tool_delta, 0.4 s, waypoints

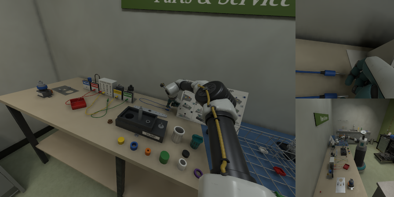R 237 419 690, -11 99 13, 80 1 60, 13, tips 17 28 106, 17 66 108, 6 44 74, -10 41 66, -21 39 59. Base. Head -43 20. Camera 464, 6 47 88, 99 -12 0

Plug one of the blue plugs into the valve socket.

R503500549498500507499t500500500i500500500m500500500r500500500l500500500 B500500500
